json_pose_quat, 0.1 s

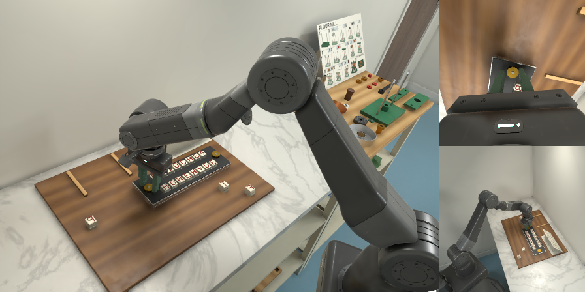R 675 -71 876, 0 0 -100, 99 -14 0, 31. Base. Camera 353 530 1588, 18 -76 -63, -93 -34 14
{"arm": {"position": [0.675, -0.071, 0.876], "rotation": [0.002, -0.754, -0.656, -0.001], "gripper": 0.031}, "base": [0.000, 0.000, 0.000]}

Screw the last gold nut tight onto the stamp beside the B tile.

{"arm": {"position": [0.659, -0.080, 0.919], "gripper": 0.071}}
